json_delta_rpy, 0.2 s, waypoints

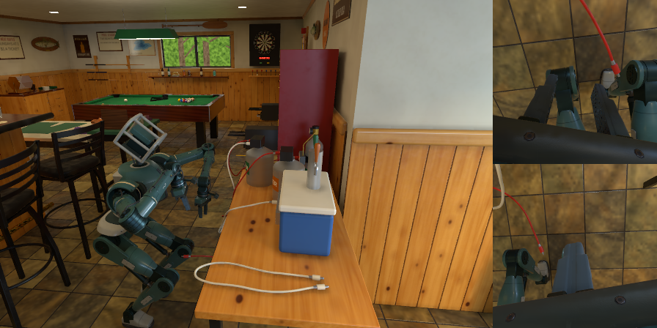R 352 -195 895, 24 5 -97, 20 -98 0, 0. L 326 113 676, -5 -6 -100, -30 -95 7, 42. Base. Camera 821 -1423 1605, -14 92 -36, 99 14 -1

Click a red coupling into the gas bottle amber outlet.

{"right": {"position": {"x": 0.0, "y": 0.2, "z": 0.5}}, "left": {"position": {"x": 2.7, "y": -12.0, "z": 0.0}, "rotation": {"roll": -2.5, "pitch": -5.9, "yaw": -17.9}}}
